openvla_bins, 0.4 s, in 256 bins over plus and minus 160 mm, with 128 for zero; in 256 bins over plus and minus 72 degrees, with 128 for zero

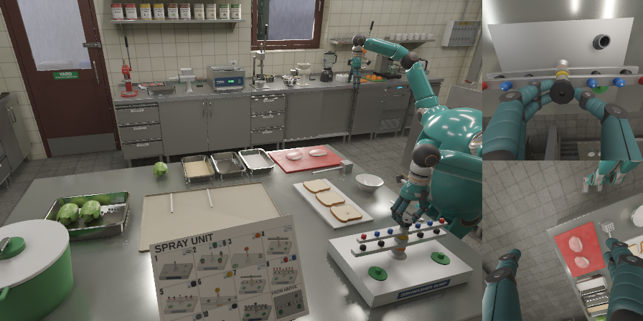R 657 -457 1789, 0 90 44, -4 44 -90, 126, tips 0 -75 146, 12 74 147, -12 74 147. L 543 195 995, 0 90 44, 98 -8 16, 27, tips 0 23 145, 12 -21 146, -12 -21 146. Base. Camera 812, 0 -90 -44

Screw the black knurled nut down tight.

128 128 128 128 128 128 255 128 128 128 128 128 128 128 128 128 128 128 128 128 128 128 65 128 155 140 128 108 135 128 107 136 128 128 128
